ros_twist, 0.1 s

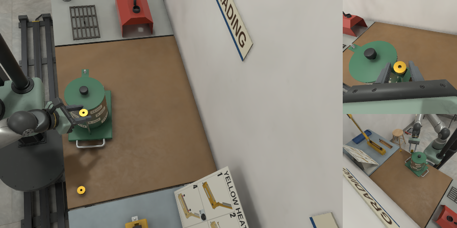R 185 395 220, -35 73 -59, 90 43 0, 44. Base. Camera 684 480 1149, -42 22 -88, 23 96 13

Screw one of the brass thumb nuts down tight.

twist: {linear: {x: 0.000, y: 0.001, z: 0.001}, angular: {x: -0.12, y: -0.02, z: 0.04}}
gripper: {position: 0.044}
cmd_vel: {linear: {x: 0.000, y: 0.000}, angular: {z: 0.00}}
